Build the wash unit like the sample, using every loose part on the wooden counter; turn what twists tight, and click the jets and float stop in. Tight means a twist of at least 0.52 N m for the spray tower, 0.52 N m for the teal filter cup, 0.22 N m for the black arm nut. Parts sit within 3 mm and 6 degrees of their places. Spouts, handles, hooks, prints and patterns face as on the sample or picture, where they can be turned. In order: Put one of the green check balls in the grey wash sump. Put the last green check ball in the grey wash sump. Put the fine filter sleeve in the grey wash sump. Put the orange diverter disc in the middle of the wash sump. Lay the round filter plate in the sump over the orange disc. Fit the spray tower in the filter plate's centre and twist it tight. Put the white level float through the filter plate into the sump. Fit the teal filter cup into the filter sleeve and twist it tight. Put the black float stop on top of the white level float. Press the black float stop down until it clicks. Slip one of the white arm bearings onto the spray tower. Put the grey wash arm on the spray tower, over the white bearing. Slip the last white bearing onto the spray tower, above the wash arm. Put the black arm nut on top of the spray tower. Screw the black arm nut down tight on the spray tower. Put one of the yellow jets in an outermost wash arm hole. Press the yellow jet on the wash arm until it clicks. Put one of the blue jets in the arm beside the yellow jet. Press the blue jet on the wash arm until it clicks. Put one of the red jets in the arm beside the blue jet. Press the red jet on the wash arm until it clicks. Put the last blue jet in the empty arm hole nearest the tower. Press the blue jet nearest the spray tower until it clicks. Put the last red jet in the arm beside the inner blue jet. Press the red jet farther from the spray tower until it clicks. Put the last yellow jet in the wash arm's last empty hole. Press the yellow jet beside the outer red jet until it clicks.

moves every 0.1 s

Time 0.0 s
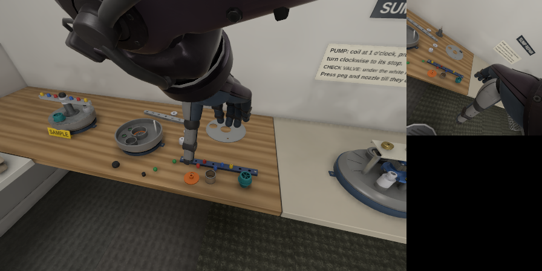C539 R502542298500600500552500585080t513490603i518589604m503590605r489590602l476588586e545485238

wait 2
Ri501500500r500491501l500498501
Rm501500500r500464495l502480506
Ri502500500m502500500r502446473l505455497
Rr502455456l506448474
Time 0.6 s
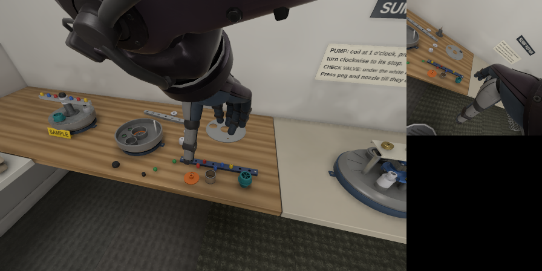C539 R502542298500600500552500585080t513490603i519589604m504590605r489555597l478567591e545485238

Rl504465460
hold
Rl500499486
Rr500500498l501500498
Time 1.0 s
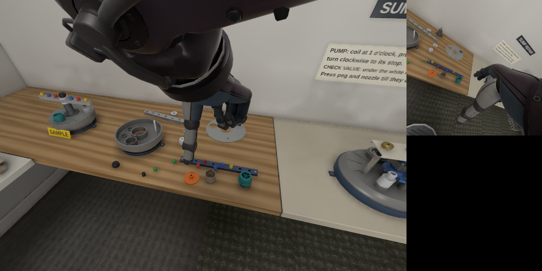C539 R502542298500600500552500585080t513489603i520589604m505590605r491533559l482532552e545485238

Rr500500498l501500498 B500503501
B501509504
Rr500500498 B502518508
B503528511
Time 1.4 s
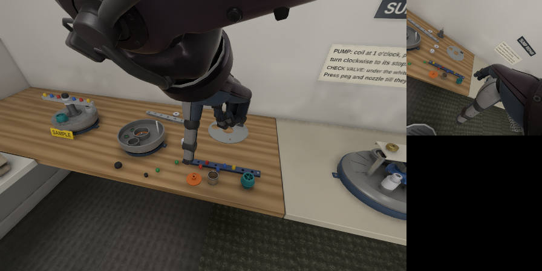C539 R502542298500600500552500585080t513489603i520589604m505590605r491533557l483532551e544485239

Rl500501499 B503538515
Rr500501499 B503546518
R498500501 B504553521
B504559524
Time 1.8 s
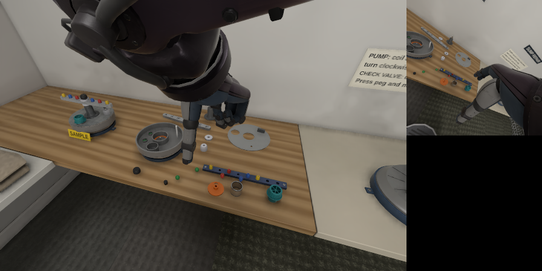C539 R502542298500600500552500585080t513489603i520589604m505590605r491533556l482533550e542485241

B505565526
B505568528
B505571529
B504572529
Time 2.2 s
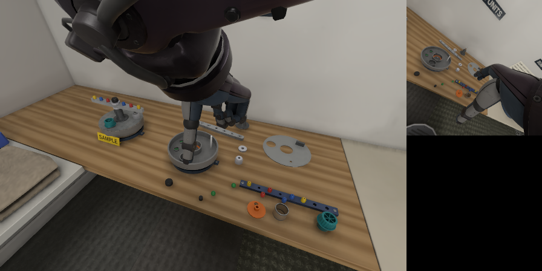C539 R502542298500600500552500585080t513489603i520589604m505590605r492534556l482533550e545485238

B505573529
B505571529
B505568528
B504564526
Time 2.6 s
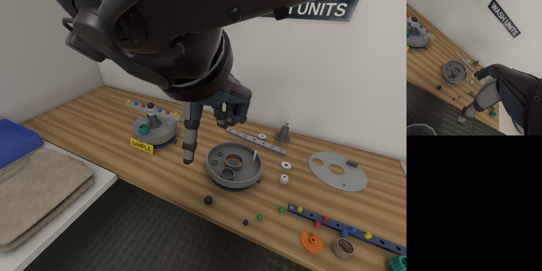C539 R502542298500600500552500585080t513489603i520589604m505590605r492534556l482533550e545485238

B504558523
B504552521
B504545518
B503538515
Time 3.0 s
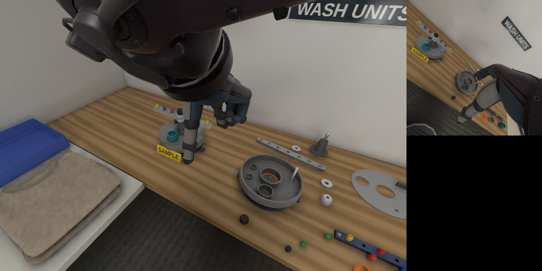C539 R502542298500600500552500585080t513489603i520589604m505590605r492534556l482533550e543485240

B502528511
B502519508
B501509504
hold
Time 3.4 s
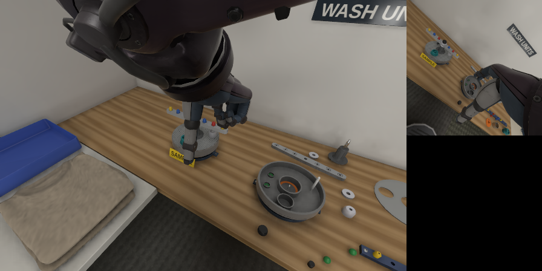C539 R503542298500600500552500585080t513489603i520589604m505590605r492534556l482533550e546485238

hold
hold
hold
hold
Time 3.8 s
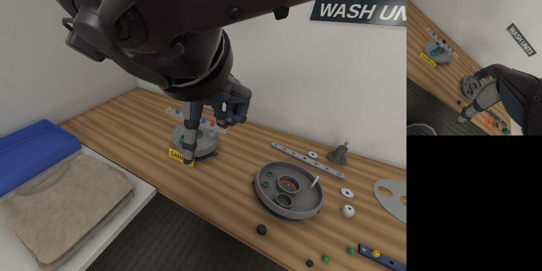C539 R502542298500600500552500585080t513489603i520589604m505590605r492534556l482533550e545485239

hold
hold
R510509498500497500500t500502501i500498501m500498500
R521520497500494500500t500512501i500485501m500488500
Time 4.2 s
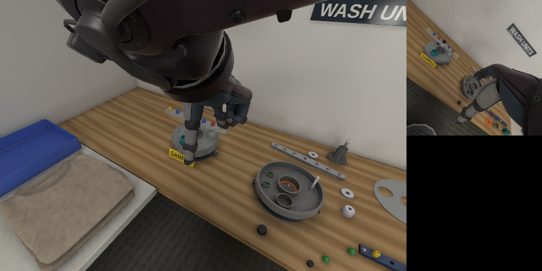C539 R504543298500600500551500586080t513490603i520589604m505589605r492534556l482533550e546486238

R532530496500492500500i500486501
R538535495500491500500t500513501i500489500m500488500
R540538494500490500500t500511500i500491499m500488500
R539539495500490500500t500512500i500489500m500488500e547520505
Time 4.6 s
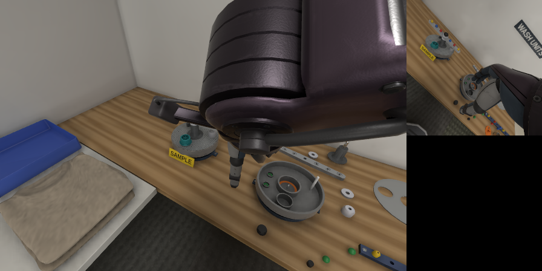C539 R518557296500600500540500592057t513504605i520573605m505575605r492534556l482533550e561489238

R539539495500490500500t500512500i500489500m500488500e548524505
R539539495500491500500t500506500i500498500m500498500r500500499e544525501
R539538494500491499500t501520496i499491499m500491498r500500498l500500499e541526496
R538538494500490499500t500501500i500498500m500498500r500500499l500499500e541529494
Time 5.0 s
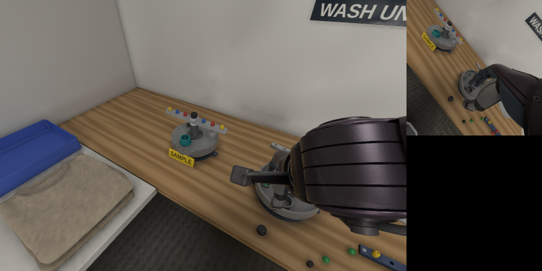C539 R534573294500600500527500596035t513517604i520564605m505565605r492534555l482533550e580499238

R537538495500490500500t501518495i499488498m500488497r500500499l500500499e541533491
R538539495500490500500t499493501i501502500m500500501r500500501l500500501e541536487
R539539495500490500500
R538538494500490499500e539544478
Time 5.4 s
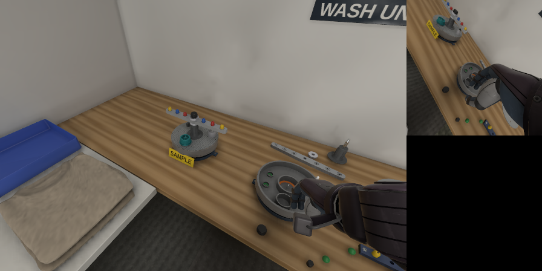C539 R550588291499600500513500599026t513521604i520560605m505560605r492534555l482533550e596513233

R538538494500491499500e540555473
R538538495500491499500m500501500e537560467
R539539495500490500500e529561463
R538540495500490500500e520555463
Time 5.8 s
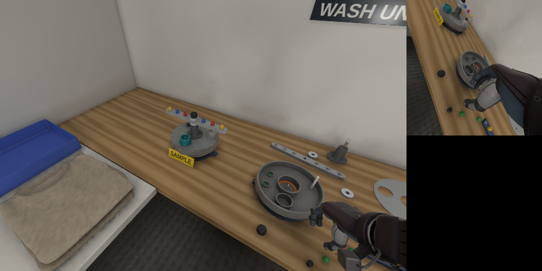C539 R565604289499600500499500600033t512516604i520562605m505562605r492534556l482533550e611537221

R535540495500490499500e512543469
R530540495500491499500e506532478
R519535497500493499500e503526488
R507527499
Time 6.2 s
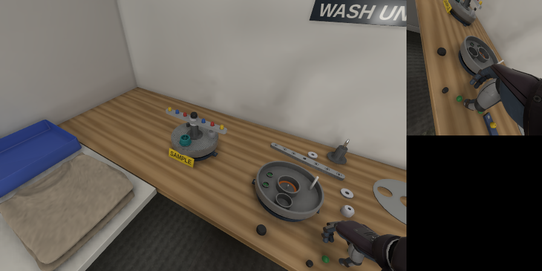C539 R578620287500600500487500599033t512516604i520562605m505562605r492534556l482533550e614551212

R501515500
R499505500501499500500
hold
R499499500500500500500
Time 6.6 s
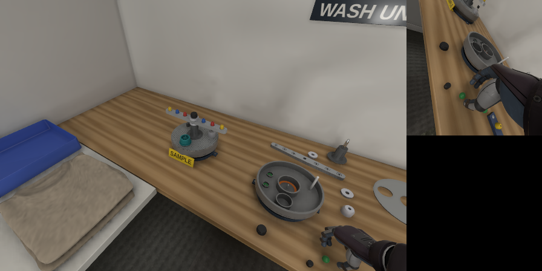C539 R578624287500600500485500599033t512516604i520562605m505562605r492534556l482533550e614554211

hold
hold
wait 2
R499500500
R499501500
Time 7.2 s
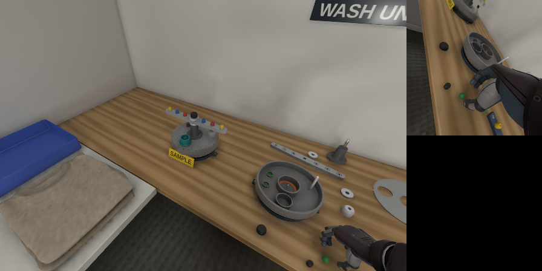C539 R578624287500600500486500599033t512516604i520562605m505562605r492534556l482533550e614554212

R498504500
R498505500
R498506500
R499506500
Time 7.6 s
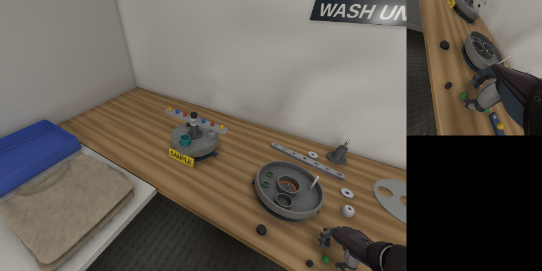C539 R578626287500600500486500599033t512516604i520562605m505562605r492534556l482533550e614555212

R499506500
R499505500
R499506500
R499506500
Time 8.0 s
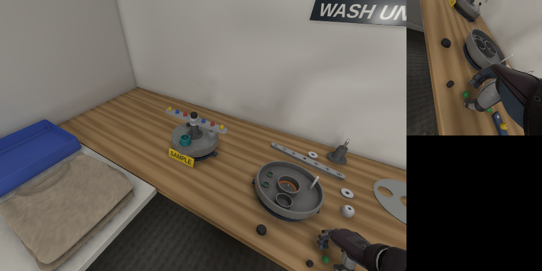C539 R578629287500600500486500599033t512516604i520562605m505562605r492534556l482533550e614557213

R499506500
R499505500
R499506500
R499506500
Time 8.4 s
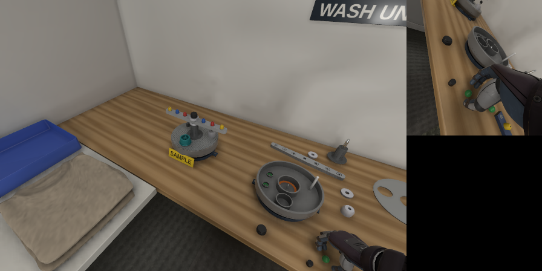C539 R578631287500600500486500599033t512516604i520562605m505562605r492534556l482533550e614558213

R499506500
R499505500
R499506500
R499506500
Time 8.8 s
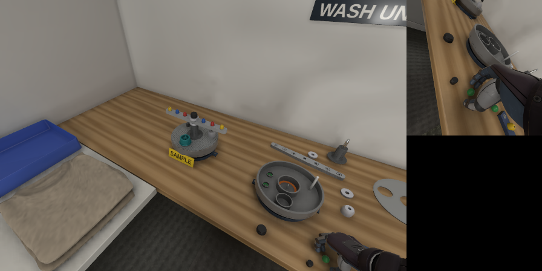C539 R578634287500600500486500599033t512516604i520562605m505562605r492534556l482533550e614560213

R499506500
R499500500
Rt501501500
hold
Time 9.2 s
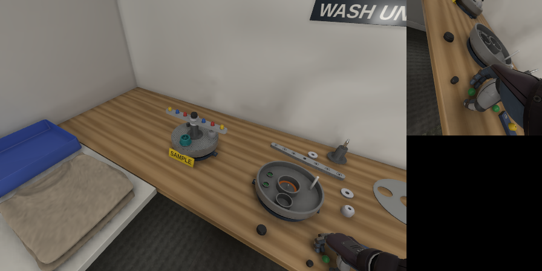C539 R578634287500600500486500599033t512516604i520562605m505562605r492534556l482533550e614560214

hold
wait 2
R499498500t500503500i500497500m500497500
R499497500t500504500i500496500m500495500
R499497501t500504500i500496500
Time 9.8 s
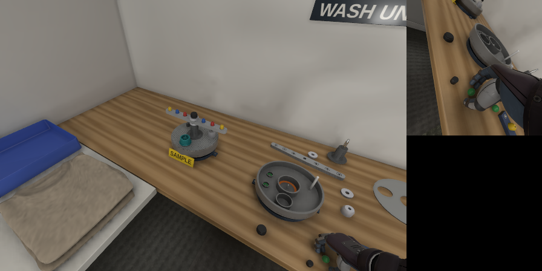C539 R578634287500600500486500599030t513518604i520561605m505561605r492534556l482533550e614560213

Rt500504500i500496500m500495500
Rt500503500i500496500m500495500
Rt500503500i500496500m500495500
Rt500503500i500496500m500495500
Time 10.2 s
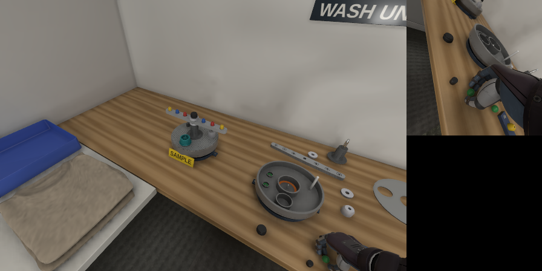C539 R578633287500600500486500599020t513522604i520556605m505554605r492534556l482533550e614560214

Rt500504500i500496500m500495500
Ri500496500m500495500
Rt500504500i500496500m500495500
Rt500499500i500496500m500500499
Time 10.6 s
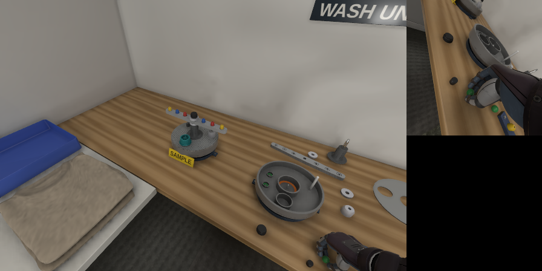C539 R578633287500600500486500599013t513525605i520551605m505550606r492534556l482533550e614560214

Ri500495500m500501499
Rt500502499i499500500m500498499
Rt500509498i499499499m500495499r500500499l500500499
Rt501512497i499498498m500494498r500500497l500500498
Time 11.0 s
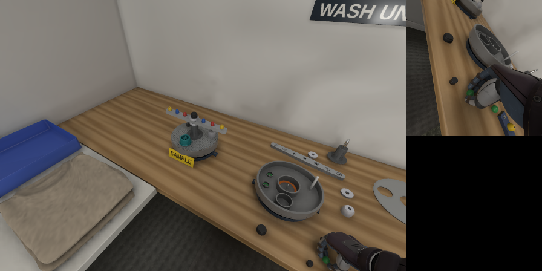C539 R578633287500600500486500599012t513524604i520549605m505549605r492534556l482533550e614560214

Rl501500498
Ri499496499l501500498
Rm499494498r500500498l501501498
Rr500500498
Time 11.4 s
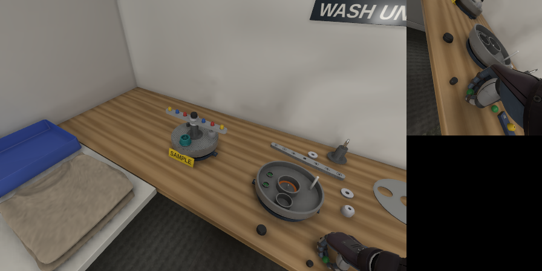C539 R578633287500600500486500599011t513526604i520549605m506549605r492534553l482533548e614560214

Rr500500498l500500498
Rr500500498l500500498
R498493500500501499500t500510497m500494497r500500498
R498480502500503499500r500500498l500500498
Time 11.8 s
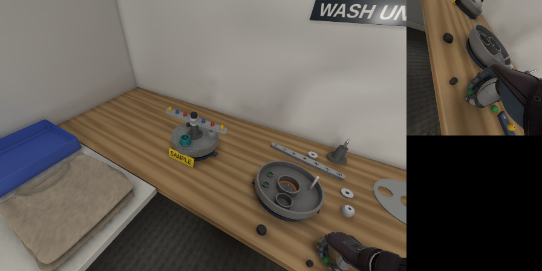C539 R578633287500600500486500599010t513526604i519549605m505548606r492534550l482534545e614559213

R495469508500506500500t500511497r500501498
R490462518500510500500i500495498l500501498
R484464529500512500500
R479471538500512500500r500501499
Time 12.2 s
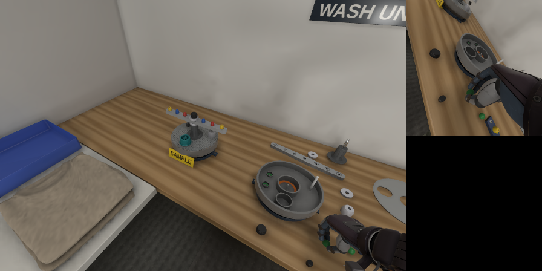C539 R575619294500600500498500600010t513526604i520549605m505548605r492534548l482535543e613554219

R477480543500511500500t500512497m500493497e488489551
R476486545500511500500e483489554
R475490545500510500500r500501499
R475491546500510500500
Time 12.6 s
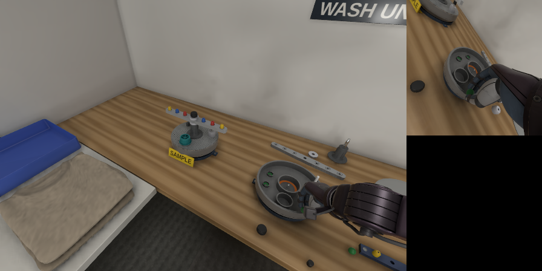C539 R566612311500600499513501599010t513526605i520549605m505548605r492535548l482535543e607549240

R474493546500510500500
R475495546501510499500
R476502543501511499500
R478510539501512500500
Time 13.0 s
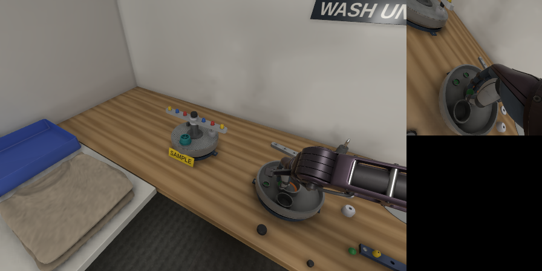C539 R557610328500600499526501597010t513526605i520549605m505548605r492536547l482535543e595550260

R484518528501510500500
R492522515501506500500
R498519504
hold
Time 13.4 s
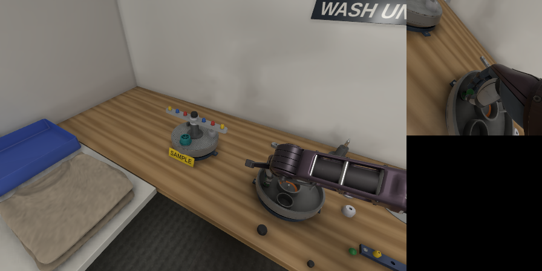C539 R552618338500600499537501593010t513526605i520549605m505548605r492536547l482535543e588555267

hold
R499500499500500499500
R499500499
hold
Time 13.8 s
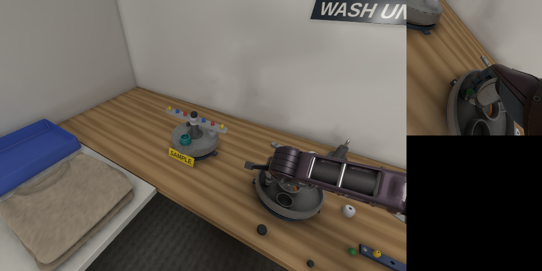C539 R552619338500600500537500593010t513526605i520549605m505548605r492536547l482535543e588556267

hold
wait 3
Rt499512496i499496499m499492496
R499501500
R499502500
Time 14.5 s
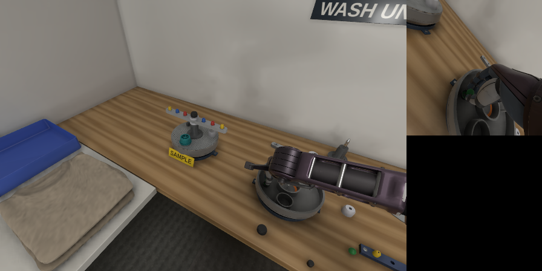C539 R552619338500600500537500593010t513526604i520549605m504548605r492536547l482535543e588556267

R499504500
R499505500
R499506500
R499506499
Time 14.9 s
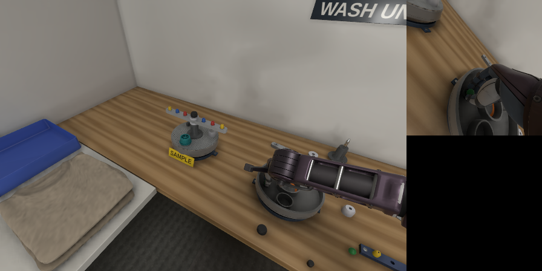C539 R552622338500600500537500593010t513526604i520549605m504548605r492536547l482535543e587557267

R498506499
R498506499
R499499500
R499499499
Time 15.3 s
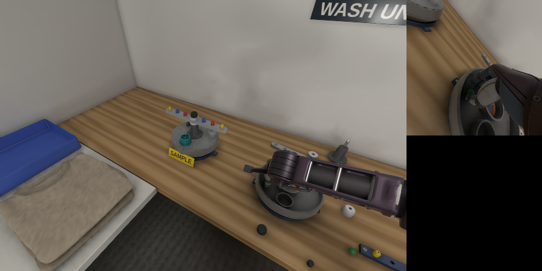C539 R552622338501600500537500593010t513526604i520548605m504548605r492536547l482535543e587558268

hold
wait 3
Rt500511497m500493497
Rt500505499i499498500m500497499
Rt500499500i500501500m500501500
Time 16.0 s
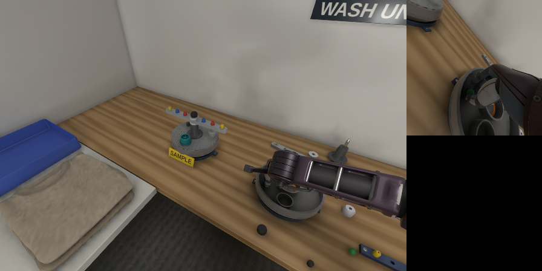C539 R552622338500600500537500593010t513525604i520549605m504548605r492536547l482535543e587558268

Rt500497500i500503500m500503500
Rt500496500i500505500m500505500
hold
Rt500499500i500504500m500505500r500500501l500500501
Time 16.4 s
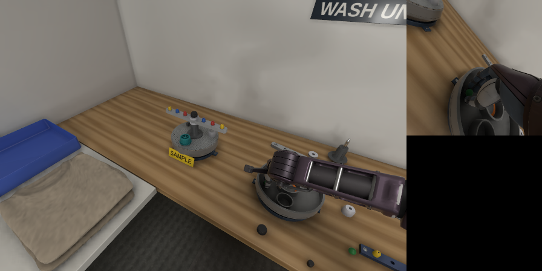C539 R552622338500600500537500593018t512522605i520553605m504552605r492536547l482535543e587558267

Ri500503500r500499503l500499503
Rt500501500m501503500
Rr500498505l501499505e501507499
R498499500r500500503l500500503e504520495
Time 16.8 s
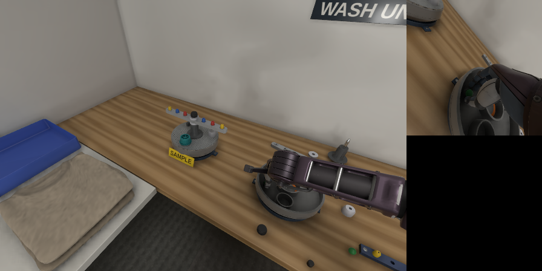C539 R552622338500600500537500593021t512522605i520556605m505556605r492535550l482534546e588559267

Rr500500503e504531493
Rr500500503l500500501e502534493
Rr500500502l500500501e500533493
Re498532493
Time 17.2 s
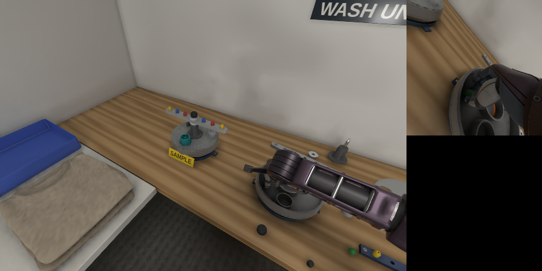C539 R552622338500600500537500593021t512522605i520556605m505556605r492534554l482534548e588571265

Rr500500501l500500501e498522495
R499500499l501499501
hold
hold
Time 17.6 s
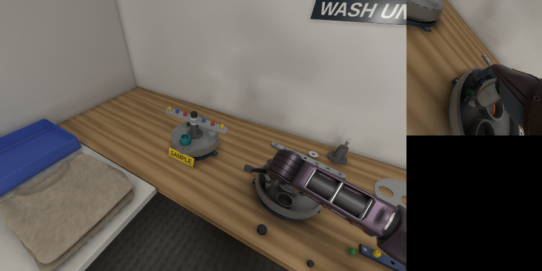C539 R552622338500600500537500593021t512522605i520556605m505556605r492534555l482533550e588577264

hold
Re501496500
Re502485503
Re503473505
Re502467506
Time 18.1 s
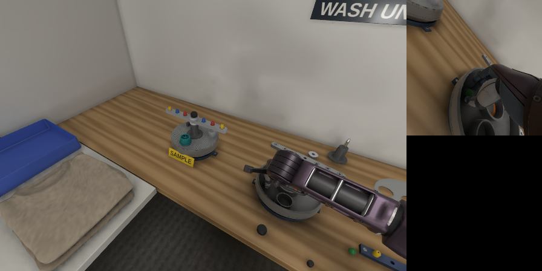C539 R552622338501600500537500593021t512522605i520556605m505556605r492534555l482533550e588572265

Re500466506
Re497466507
Re496474506
hold
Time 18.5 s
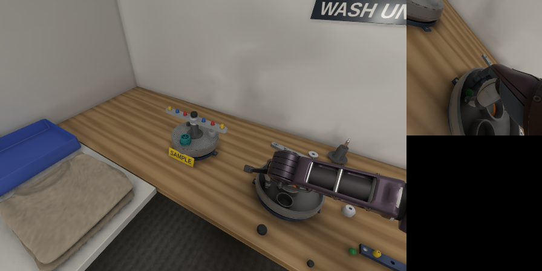C539 R552622338501600500537500593021t512522605i520556605m505556605r492534555l482533550e588559267

hold
hold
hold
Re501510499
Re504522495
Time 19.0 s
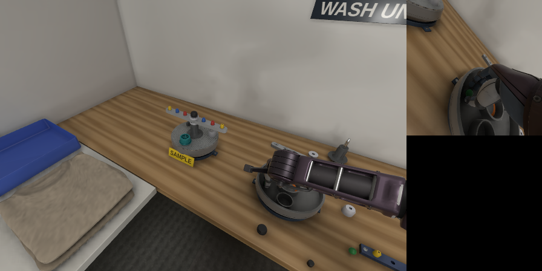C539 R552622338501600500537500593021t512522605i520556605m505556605r492534555l482533550e588559267

Re504531493
Re502534492
R499500500e499534493
Re497531494
